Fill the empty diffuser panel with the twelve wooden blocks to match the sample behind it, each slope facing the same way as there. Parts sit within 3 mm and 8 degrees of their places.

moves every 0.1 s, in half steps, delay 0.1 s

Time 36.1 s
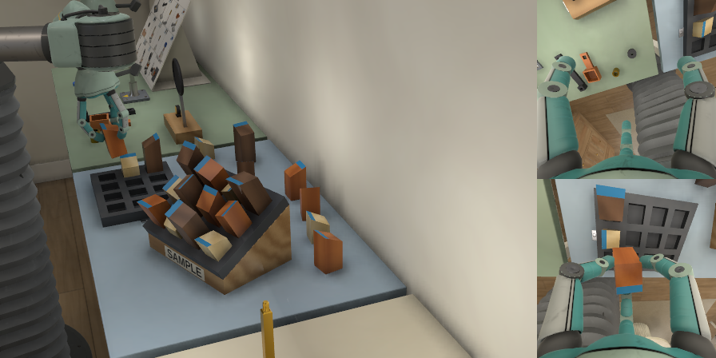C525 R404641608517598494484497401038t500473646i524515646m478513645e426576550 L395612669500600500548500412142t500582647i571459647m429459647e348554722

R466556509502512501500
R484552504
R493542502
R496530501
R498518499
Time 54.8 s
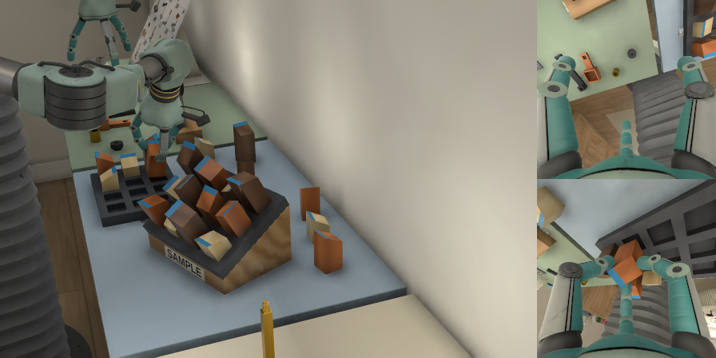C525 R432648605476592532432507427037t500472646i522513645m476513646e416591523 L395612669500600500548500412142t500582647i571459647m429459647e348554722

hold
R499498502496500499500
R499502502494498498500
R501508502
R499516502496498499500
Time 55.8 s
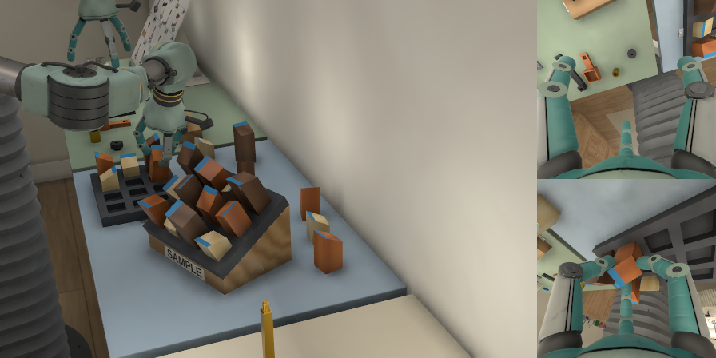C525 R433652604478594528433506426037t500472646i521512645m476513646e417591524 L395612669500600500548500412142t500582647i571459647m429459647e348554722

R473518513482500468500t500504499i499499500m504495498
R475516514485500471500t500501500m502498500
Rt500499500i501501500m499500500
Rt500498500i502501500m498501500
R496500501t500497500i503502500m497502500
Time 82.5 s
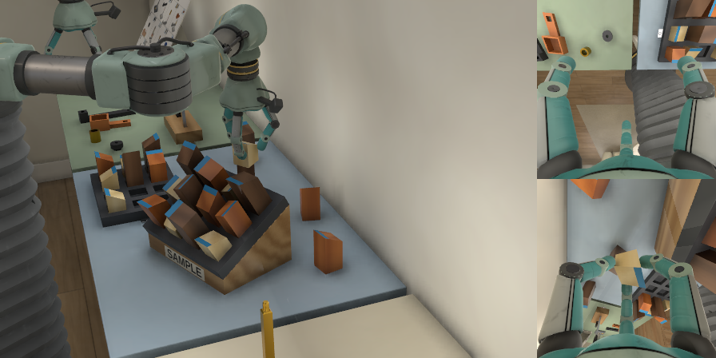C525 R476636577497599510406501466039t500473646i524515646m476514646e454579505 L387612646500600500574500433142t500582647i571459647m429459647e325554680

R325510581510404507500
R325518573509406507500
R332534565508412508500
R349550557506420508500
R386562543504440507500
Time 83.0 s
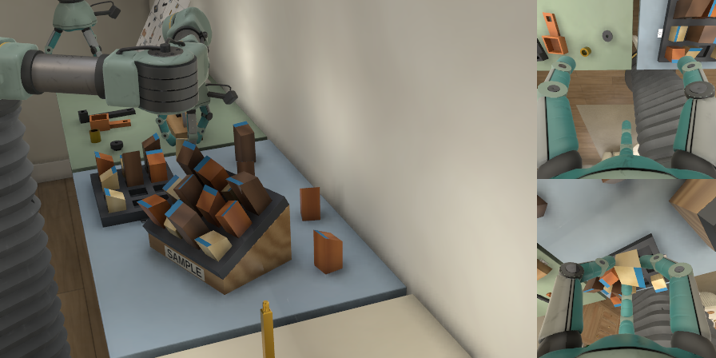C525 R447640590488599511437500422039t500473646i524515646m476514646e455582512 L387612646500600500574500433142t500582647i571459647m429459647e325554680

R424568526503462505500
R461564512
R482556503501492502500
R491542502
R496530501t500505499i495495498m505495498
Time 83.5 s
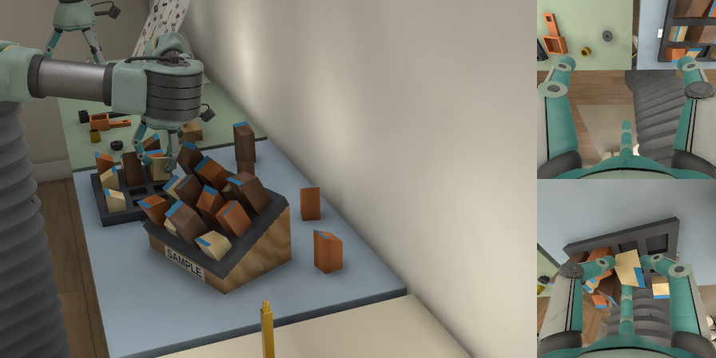C525 R435652594483598509455500411039t500473646i524515646m476514646e455589520 L387612646500600500574500433142t500582647i571459647m429459647e325554680

R496518501
hold
hold
hold
hold
R498508499502502501500
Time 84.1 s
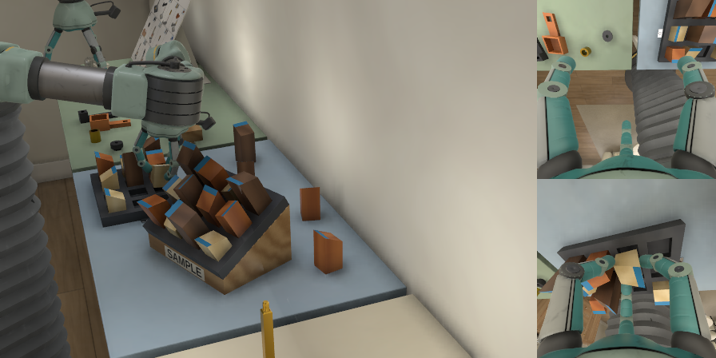C525 R435655594482598509456500410039t500473647i525514646m476514646e455591520 L387612646500600500574500433142t500582647i571459647m429459647e325554680

R499516502502504501500
R504516499
R509510496501502498500
R505504497498500493500
R498506499494500486500
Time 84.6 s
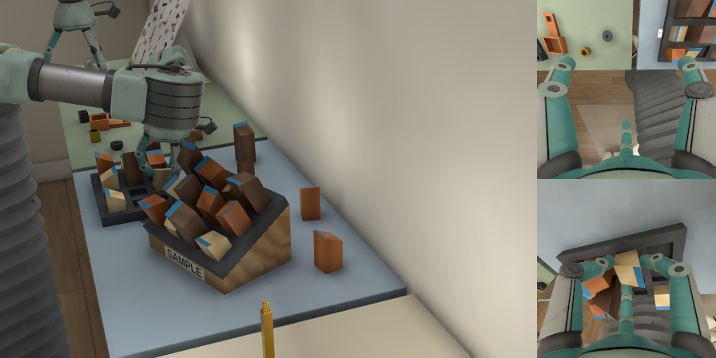C525 R436658594482598510454501411039t500473647i525514646m476514646e455592519 L387612646500600500574500433142t500582647i571459647m429459647e325554680

R486514504486500475500
R481520507482500468500t500505499i497497499m504497499
R483518508485500471500t500502500i499499500m501499500
Rt500499500i501501500m499500500
Rt500498500i502501500m498501500
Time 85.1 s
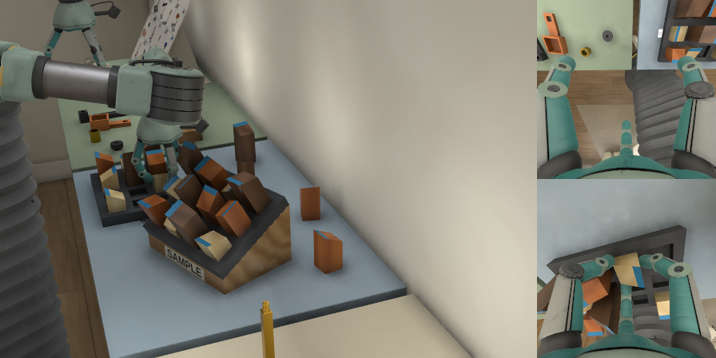C525 R435661595498600502454501411041t500472647i525514646m475514646e455592527 L387612646500600500574500433142t500582647i571459647m429459647e325554680

Rt500497500i503502500m497502500
Rt500496500i504502500m496502500
R496498501t500496500i502501500m498501500
Rt500497499i501501500m499501500
Rt500499499
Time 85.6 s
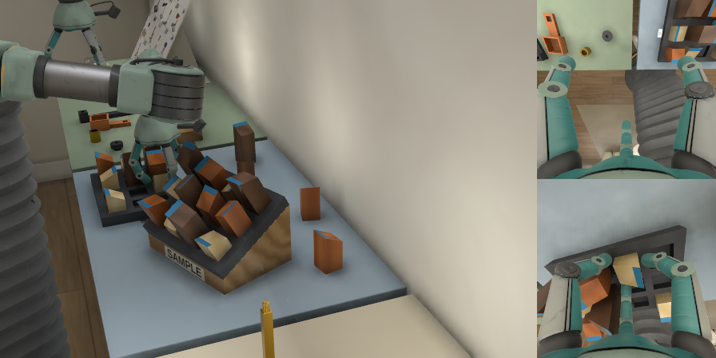C525 R435661595500600501454501411049t500467647i528516646m472516646e455592528 L387612646500600500574500433142t500582647i571459647m429459647e325554680

Ri501501500m499501500
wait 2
R498472499500502500500
R505446497500506500500
R533414485502528501500
R569398470506554502500
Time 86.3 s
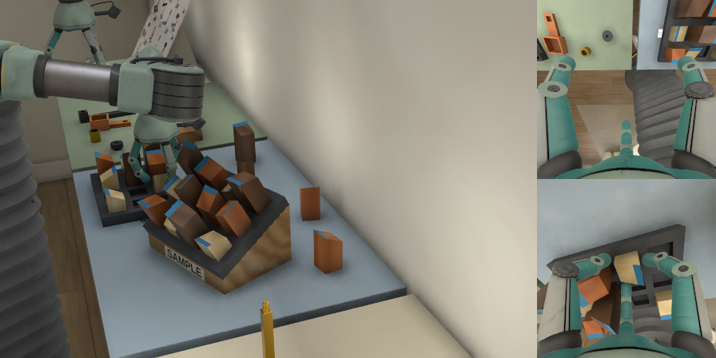C525 R435658595500600501453501412051t500466646i529517646m471517647e456589527 L387612646500600500574500433142t500582647i571459647m429459647e325554680

R607400453510584503500
R635412441512606503500
R652430433514620502500
R661444429515628500500
R664458428514632496500
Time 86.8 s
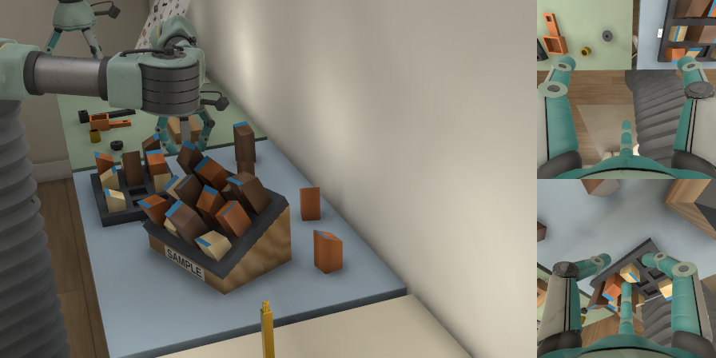C525 R453643588500600507417504444051t500466646i529517646m471517647e455583513 L387612646500600500574500433142t500582647i571459647m429459647e325554680

R666470427512634493500
R667484425513634491500
R669494425512636489500e496502486
R668506427510634488500e502502507
R661516429506630485500e507510527
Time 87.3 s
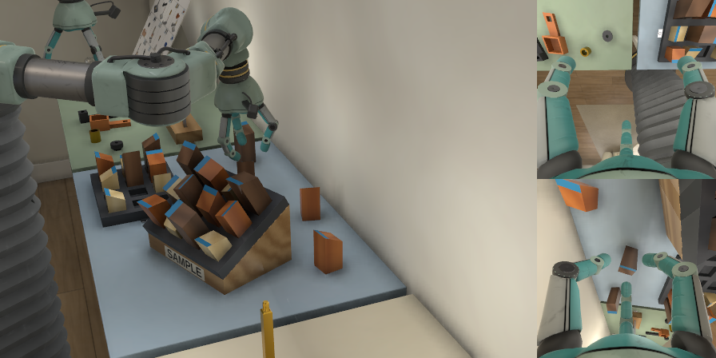C525 R489638574513599511407508535051t500466646i529517646m471517647e453583503 L387612646500600500574500433142t500582647i571459647m429459647e325554681

R635528443504608487500e510516538
R599534457501582488500
R559534475500550492500
R529530487
hold
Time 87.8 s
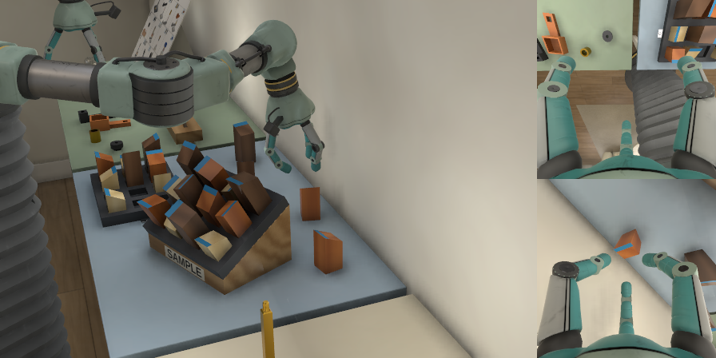C525 R511643565523597502443511581051t500466646i529517646m471517647e454585507 L387612646500600500574500433142t500582647i571459647m429459647e325554681

R501510498
hold
hold
R496496501500500500500
hold
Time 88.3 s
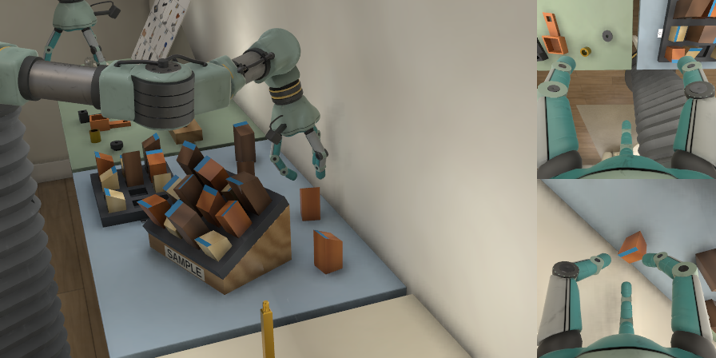C525 R512645564524597501446512583051t500466646i529517646m471517647e454586508 L387612646500600500574500433142t500582647i571459647m429459647e325554681

R496500501
R496522501
R497548503
R497566503
R497570503t500504500i497498500m504498500
R496556501t500505500i496498500
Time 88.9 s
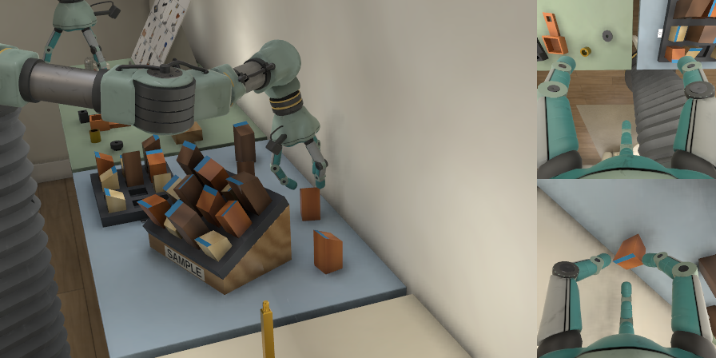C525 R512652565524597501446512583051t500466646i529517646m471517647e454588509 L387612646500600500574500433142t500582647i571459647m429459647e325554681

R496540499i496498500m504498500
R496522499t500505500i496498500m504498500
Rt500504500i496498500m504498500
Rt500502499i498499499m503498499
Rt500504498i495497498m507495497
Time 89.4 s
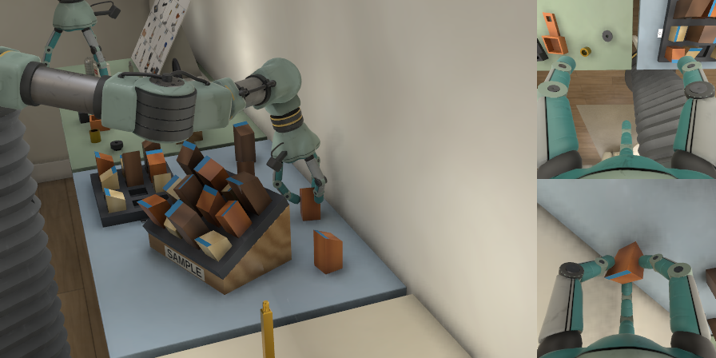C525 R512659565524597501446512583039t500472646i523514646m476515647e453592510 L387612646500600500574500433142t500582647i571459647m429459647e325554681

hold
Rt500506498i495497498m507495497
R496492501
R491472502502496499500m506495498
R480444505502488499500
R449412512503470497500
R410392522505448497500
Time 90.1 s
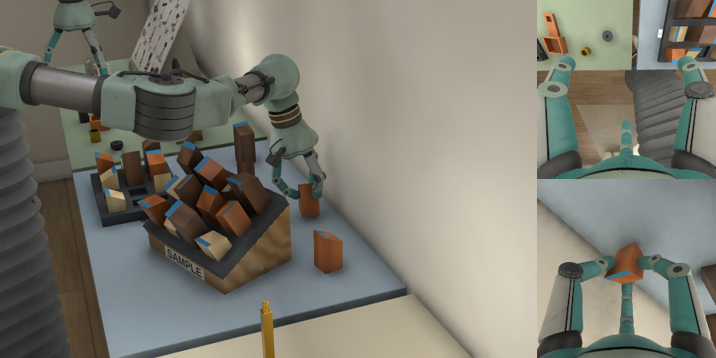C525 R511656565524597503444512582037t500473646i522513645m476515646e453591509 L387612646500600500574500433142t500582647i571459647m429459647e325554681

R375388531507428496500
R352394537509414496500
R341406540509406496500
R332420544509402498500
R327436545511398499500t500505499i496498499m506493498
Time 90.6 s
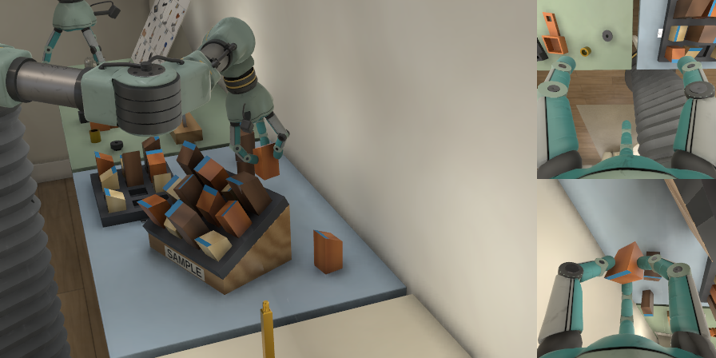C525 R485635572521596520410511543037t500473646i522513645m476515646e450583494 L387612646500600500574500433142t500582647i571459647m429459647e325554681

R322450547512394501500
R320468549512392503500
R317486550511390505500
R319506551510390507500
R321524551510392509500e517520542
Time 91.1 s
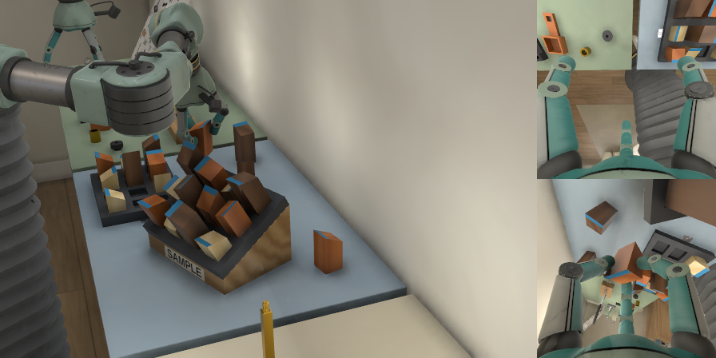C525 R452630581501594534403509477037t500472647i522513645m476514647e449582491 L387612646500600500574500433142t500582647i571459647m429459647e325554681

R330546550508398508500e522528554
R346566546508408508500
R384576534507432506500
R426578520505456505500
R462570508
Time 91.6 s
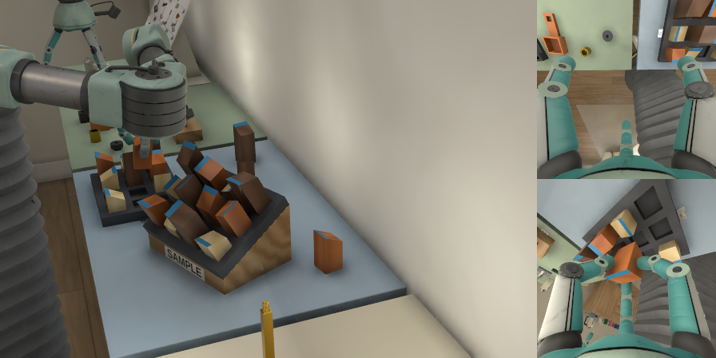C525 R426640588478592532427507432037t500472647i522513645m476514647e451586500 L387612646500600500574500433142t500582647i571459647m429459647e325554680

R483558501i498499499m505494497
R494544500t500504499i499499500m504495498
R496530501
R496518501
Rt500505498
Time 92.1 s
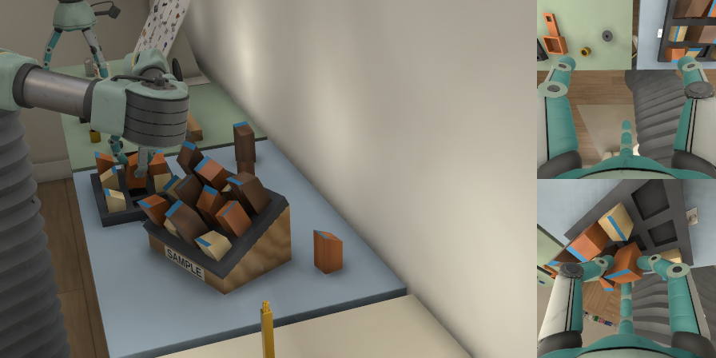C525 R423650589475592532432507427038t500472647i522513646m476514647e451592502 L387612646500600500574500433142t500582647i571459647m429459647e325554680

hold
hold
hold
R498500499495502496500
R498502499491504493500
R496510499491504493500
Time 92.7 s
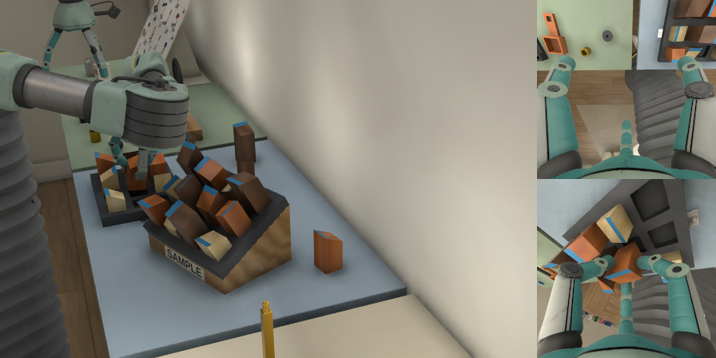C525 R423651589475592531431507428038t500472646i522513646m476514647e451592502 L387612646500600500574500433142t500582647i571459647m429459647e325554680

R499516498
R501514496
R506510493499500498500
R503506497496500493500
R496506499491500487500
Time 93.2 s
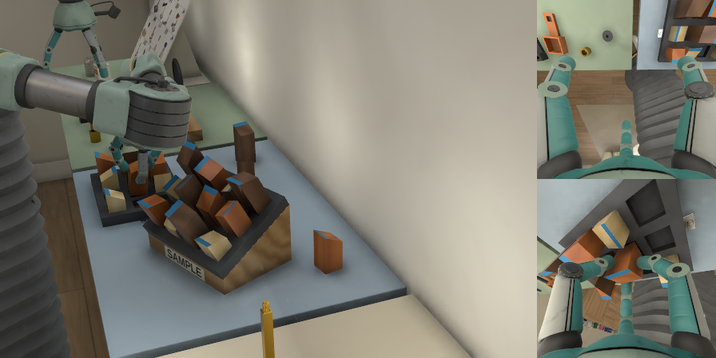C525 R424654588479593528430506428038t500472646i522513646m476514647e452593503 L387612646500600500574500433142t500582647i571459647m429459647e325554680

R483512508486500475500
R476518512482500468500t500503499i499499500m503496499
R478516512485500471500t500501500i499500500m501499500
Rt500499500i501501500m499500500
Rt500498500i502501500m498501500
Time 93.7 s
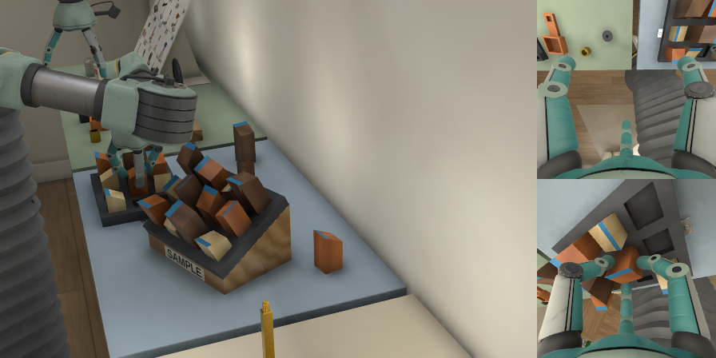C525 R422657589491597521432510428038t500472646i522512646m475514647e453595512 L387612646500600500574500433142t500582647i571459647m429459647e325554680

Rt500497500i504502500m497501500
R496498499501500498500t500496500i504502500m496502500
Ri504502500
Ri503502501
Ri503502501
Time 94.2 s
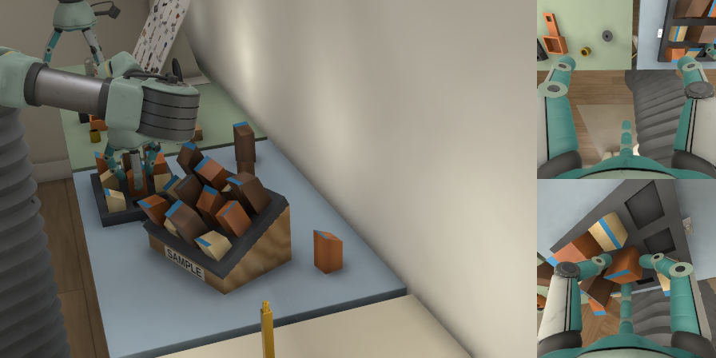C525 R422657589496598520432512428048t500467647i526515646m471516647e454595515 L387612646500600500574500433142t500582647i571459647m429459647e325554680

hold
hold
hold
R501474498
R507450498500504500500
R534422489498512499500
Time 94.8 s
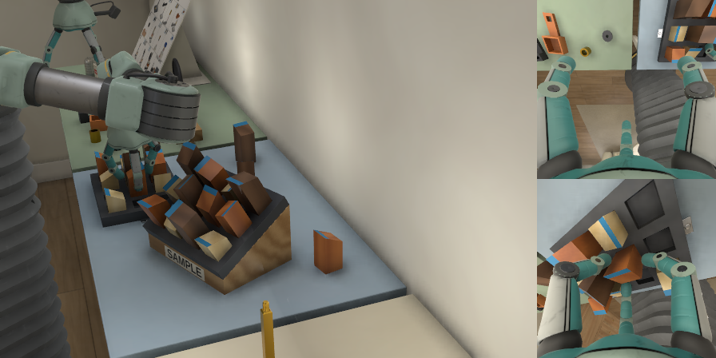C525 R422655589496598520432512428050t500467647i529517647m471517647e454594515 L387612646500600500574500433142t500582647i571459647m429459647e325554680

R568408480496522499500
R606408470494534498500
R636416462494542500500
R654428456494548500500
R663436453492552500500
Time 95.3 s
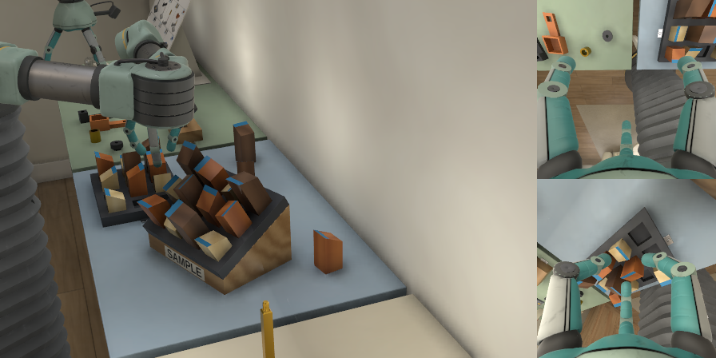C525 R438641585499598518420510440050t500467647i529517647m471517647e454586508 L387612646500600500574500433142t500582647i571459647m429459647e325554680

R665444447492554500500
R664450441491556502500e494466476
R660456427491556502500
R657462416491558502500
R649470399491558502500
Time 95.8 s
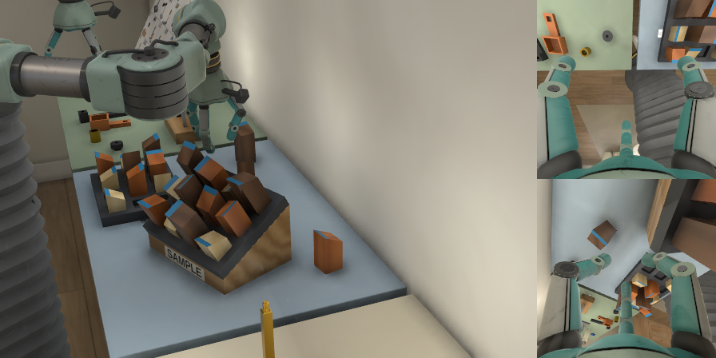C525 R472631574503599511404506474050t500467647i529517647m471517647e452578499 L387612646500600500574500433142t500582647i571459647m429459647e325554680

R640478386491560502500
R630486373493560504500
R618494361493560504500
R607502351493558504500
R597510347493556504500
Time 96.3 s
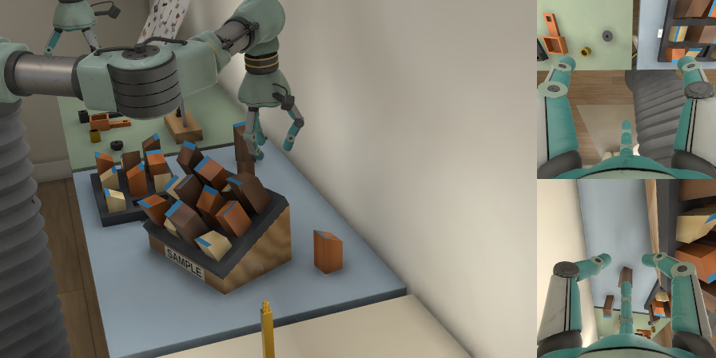C525 R495629553503600506400503508050t500467647i529517647m471517647e450577495 L387612646500600500574500433142t500582647i571459647m429459647e325554680

R591518341493556504500
R588526344495554505500
R578542358495548505500
R563558379497540503500
R542570416498528501500
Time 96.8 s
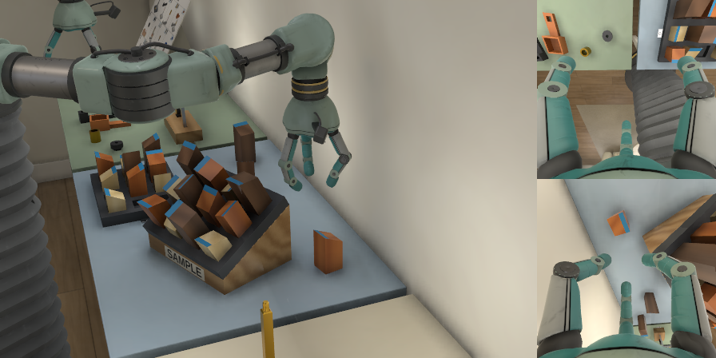C525 R514635523500600501410499544050t500467647i529517647m471517647e450578493 L387612646500600500574500433142t500582647i571459647m429459647e325554681

R522572452
R508562479498508499500
R500546492
R499526498
hold
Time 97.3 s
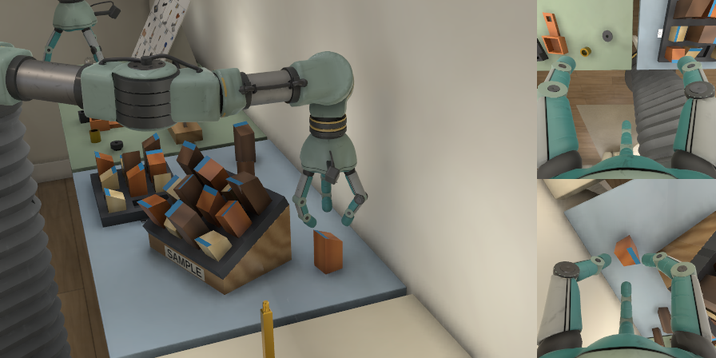C525 R518647517499600500414499550050t500467647i529517647m471517647e450582496 L387612646500600500574500433142t500582647i571459647m429459647e325554681

R496502501
R496498501
hold
hold
R496516501
R496536501
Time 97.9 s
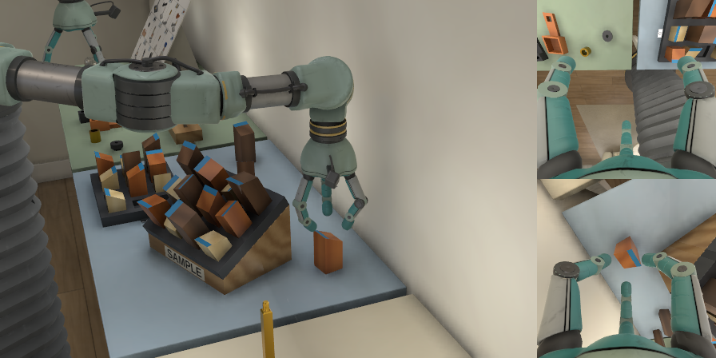C525 R518648517500600500414500550050t500467647i529517647m471517647e450582496 L387612646500600500574500433142t500582647i571459647m429459647e325554681

R493552502
R496552501t500504500i496498500m505498500
R496542501499500498500t500505500i495497500m505497500
R496530499t500505500m505497500
Ri498499500m502499500
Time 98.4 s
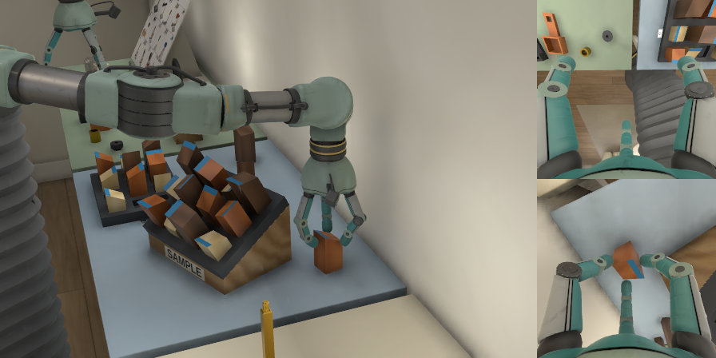C525 R518656517500600500414500550043t500471647i525515647m474515647e451586497 L387612646500600500574500433142t500582647i571459647m429459647e325554681

Rt500503499i495497498m505497498
R496500501t500505498i493496497m508495497
hold
Rt500506498m508495497
hold
Rm507495498
Rm506494498
R496496501
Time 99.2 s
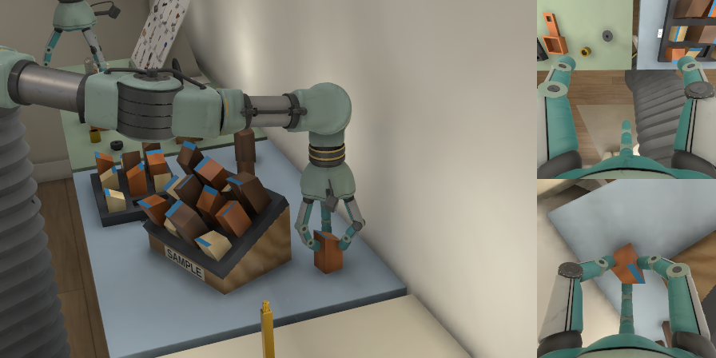C525 R518658517501600500414501550037t500473646i522513646m477514647e450587497 L387612646500600500574500433142t500582647i571459647m429459647e325554681

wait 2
R496472501
R496444501
R493404502500498500500
R488376511502496501500t500504499i498499499m504495498
R470370539502484501500i498499500
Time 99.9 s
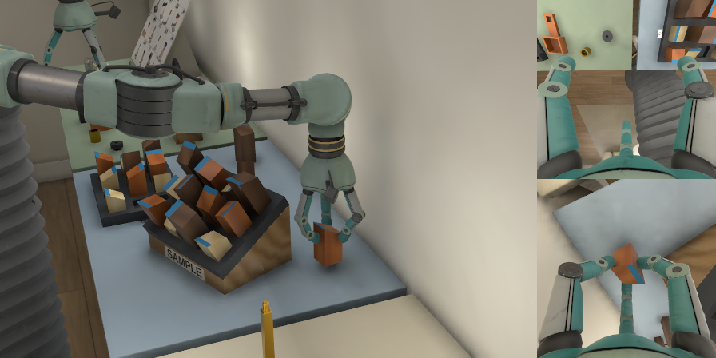C525 R518653517501600500413501550037t500473646i522513646m476514647e450584496 L387612646500600500574500433142t500582647i571459647m429459647e325554681

R450380575504472499500
R430406609506458500500i497498499m505494498
R415428632506448500500t500505499i496497499
R405446644508442500500t500506498i495497498m506494497
R400454648508440500500
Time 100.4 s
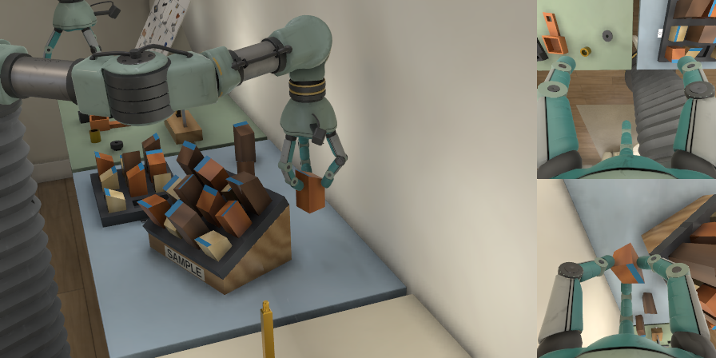C525 R507632533501600503405500531037t500472647i521512646m476513647e449577492 L387612646500600500574500433142t500582647i571459647m429459647e325554681

R390458646510438501500
R380462638510436503500e512488530 Le504504499
R365464626509434505500
R352466610509434505500
R341468592509434505500
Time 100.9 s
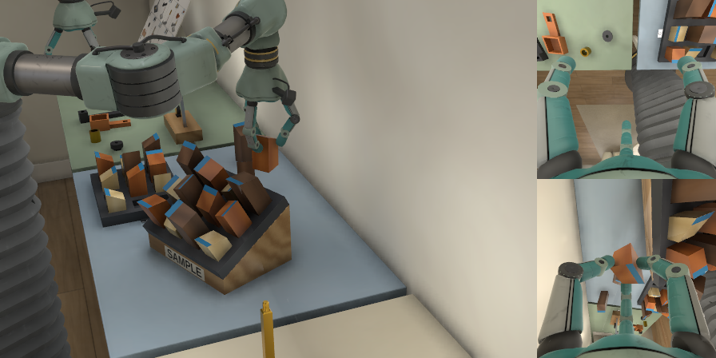C525 R486625559498600508400499490037t500472646i521512646m476513646e451575496 L387612646500600500574500433142t500582647i571459647m429459647e325554681

R333470575509434507500
R325474559509434507500
R319476544508436508500
R315484535506436508500
R318492532506438508500
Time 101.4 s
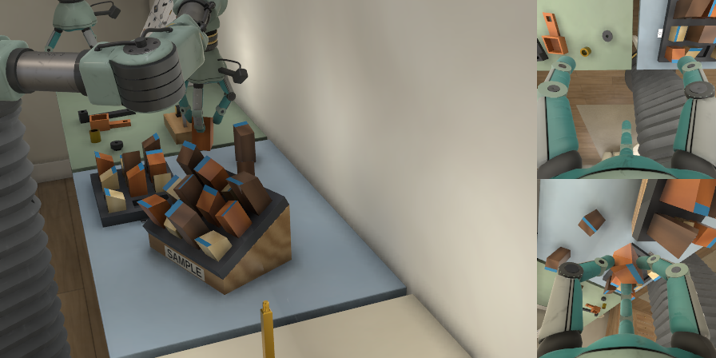C525 R455620572491599511413497450037t500472646i521512646m476513646e451575498 L387612646500600500574500433142t500582647i571459647m429459647e325554681

R337518526504446507500i497497499m506494498
R365548520504456507500
R409594514502470507500
R450626507
R477628502
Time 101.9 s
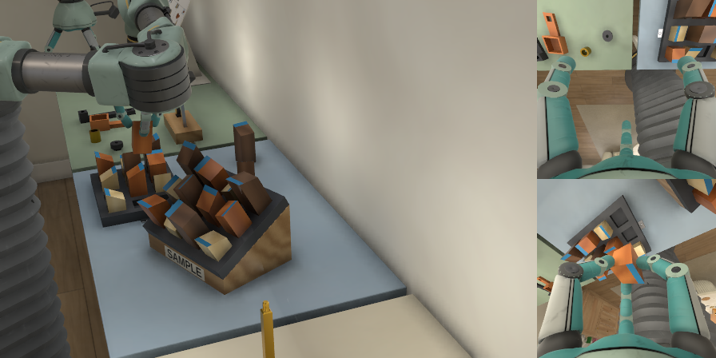C525 R429627576484598509433496426037t500472646i521512646m476513647e453580504 L387612646500600500574500433142t500582647i571459647m429459647e325554681

R490612499
R494584498
R496564501
R498544501
R498530501t500504499i499499500m504495498
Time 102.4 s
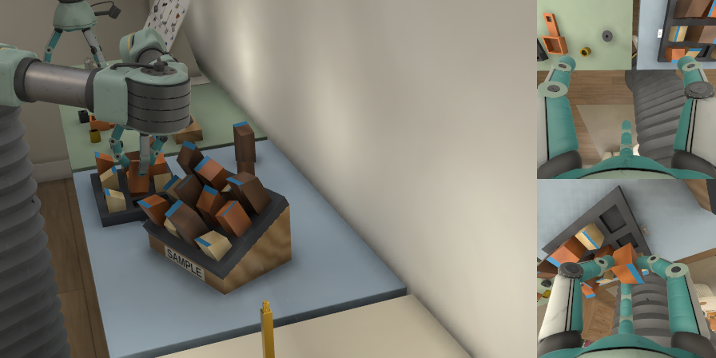C525 R427646576482598508434495425037t500472646i521512646m476513647e452587503 L387612646500600500574500433142t500582647i571459647m429459647e325554681

R498516499
hold
Rt500505498
hold
R496498499
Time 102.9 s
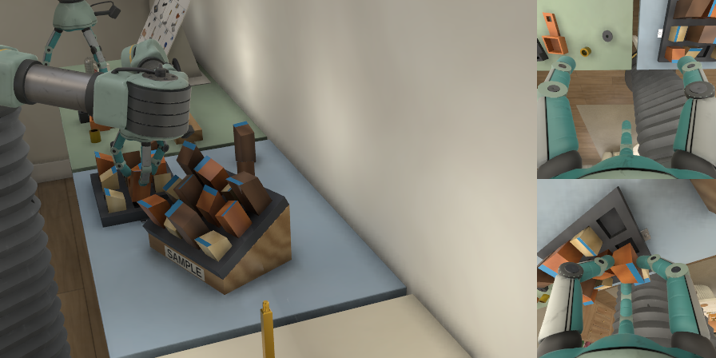C525 R427650577483598509434495425038t500472646i522512647m476513647e452589503 L387612646500600500574500433142t500582647i571459647m429459647e325554681

hold
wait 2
R498498499499498498500
R500500500e504494509
R498508499
R501516498
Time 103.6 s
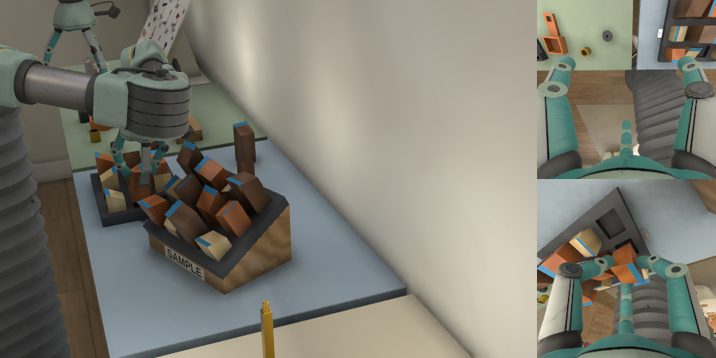C525 R427650576483598508435495424038t500472646i522512647m476513647e452588504 L387612646500600500574500433142t500582647i571459647m429459647e325554681

R503514497
R508510494499500498500
R503504497496500493500
R496504501491500487500
R481512507486500475500
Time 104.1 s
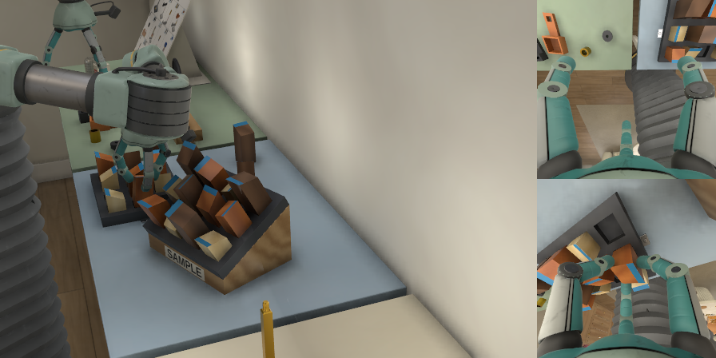C525 R428653576485599507435495424038t500472646i522512647m476513647e452589504 L387612646500600500574500433142t500582647i571459647m429459647e325554680

R473518513482500468500t500504499m503497499
R476518512485500471500t500501500i499500500m501499500
Rt500499500i501501500m499500500
Rt500498500i502501500m498501500
Rt500496500i504502500m497501500
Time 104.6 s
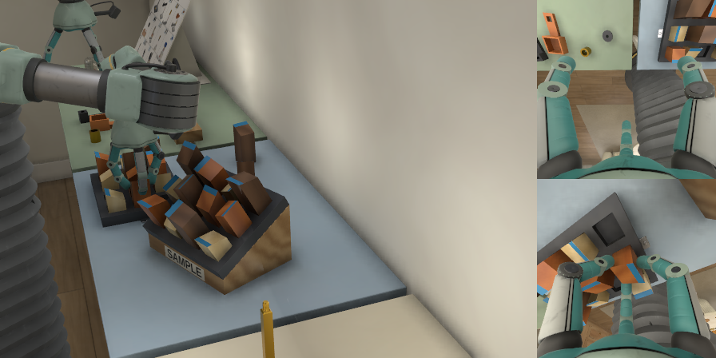C525 R426656577500600499434499425039t500471647i522512647m475514647e455590514 L387612646500600500574500433142t500582647i571459647m429459647e325554680

R496498499t500496500i504502500m496502500
Ri504502500
Rt500499500i504503500
Ri503502500
hold
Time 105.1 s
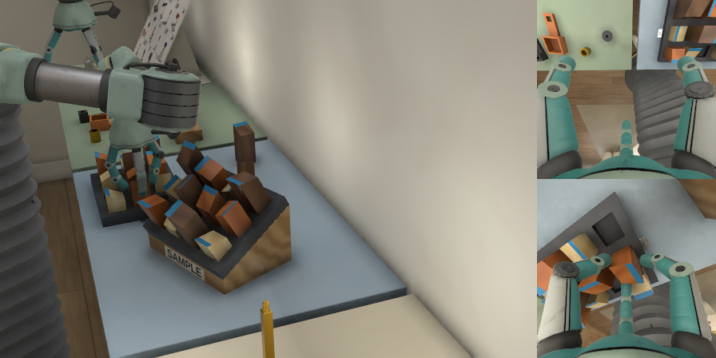C525 R426656577501600499434500425049t500467647i528516647m471516647e455591515 L387612646500600500574500433142t500582647i571459647m429459647e325554680

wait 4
R498498499
hold
hold
R501476498500498500500
R508452500500496500500
R540430507501484498500
R577422514502468501500
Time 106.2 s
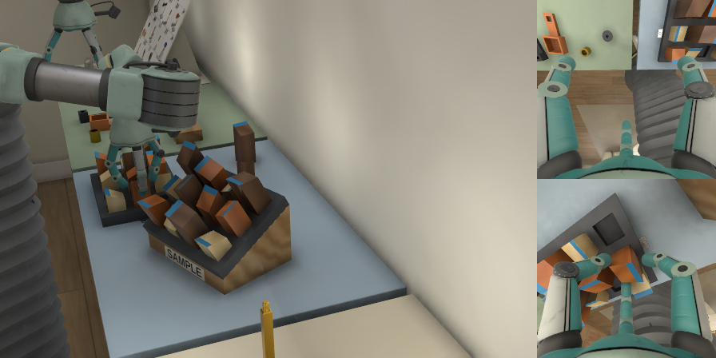C525 R426653577501600499435500424050t500467647i529516647m471516647e455588515 L387612646500600500574500433142t500582647i571459647m429459647e325554680

R619432521502452501500
R647448525502440501500
R663462527502434501500
R668472529502432501500
R670476530502430501500
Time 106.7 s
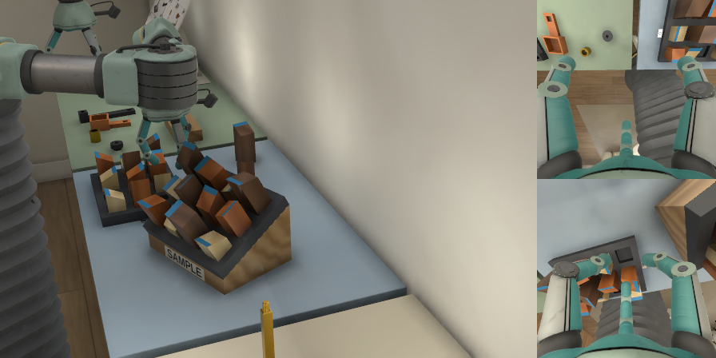C525 R446643581501600500458500409050t500467647i529516647m471516647e455581512 L387612646500600500574500433142t500582647i571459647m429459647e325554680

R667478528502432499500
R641484523501442498500
R610490517501454498500
R568502511501470498500
R534512505
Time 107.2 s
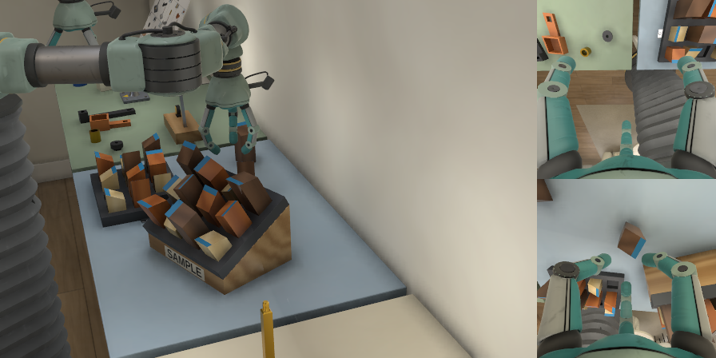C525 R477640587499600500499500400050t500467647i529516647m471516647e456576520 L387612646500600500574500433142t500582647i571459647m429459647e325554681

R512514501
hold
hold
hold
hold
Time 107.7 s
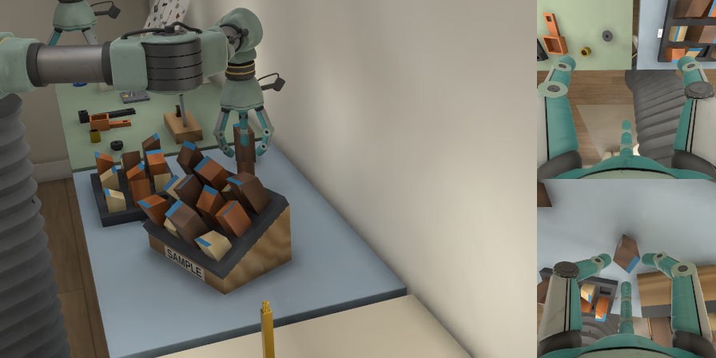C525 R480642587500600500504500400050t500467647i529516647m471516647e456577521 L387612646500600500574500433142t500582647i571459647m429459647e325554681

R496518501
R496538501498500499500
R496554501
R496554501t500504500i496498500m505498500
R496544499t500505500i495498500
